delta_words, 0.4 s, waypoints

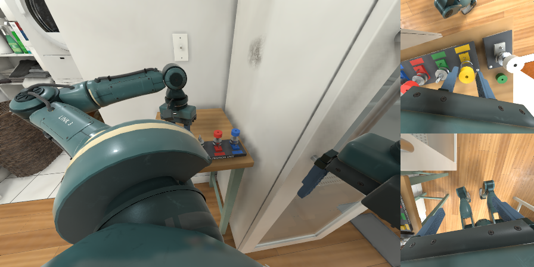R 205 212 72, 0 100 0, 43 0 -90, 110. L -72 299 392, 0 100 0, -94 0 35, 42. Base. Head 65 36. Camera 379, 0 59 81, 100 0 0

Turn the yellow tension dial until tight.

R right 0 L right 1 ccw 53 B500500500 E500500
